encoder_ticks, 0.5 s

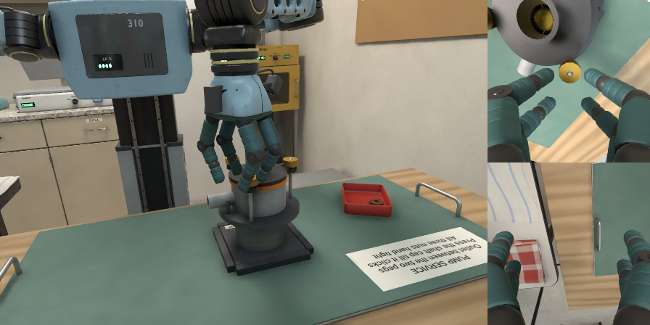R joints 112 54 -103 103 -76 92 138, 471 -234 243, 0 0 -100, 0 100 0, 112, tips 19 -66 131, 19 66 131, -19 66 131, -19 -66 131. L joints 98 36 -102 76 -81 85 77, 564 204 165, 0 0 -100, 79 62 0, 30, tips 19 23 131, 19 -23 131, -19 -23 131, -19 23 131. Torso joints 745. Base. Camera 966 146 322, -93 15 -33, 17 98 -4
3321,2660,881,3219,1178,3098,3618,112,19,-66,131,19,66,131,-19,66,131,-19,-66,131,3167,2453,885,2907,1122,3010,2924,30,19,23,131,19,-23,131,-19,-23,131,-19,23,131,745,0,0,2048

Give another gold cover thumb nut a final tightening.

3321,2660,881,3218,1178,3099,3618,112,19,-66,131,19,66,131,-19,66,131,-19,-66,131,3224,2578,900,3177,1124,3042,2614,30,19,24,131,19,-23,131,-19,-23,131,-19,23,131,744,0,0,2048
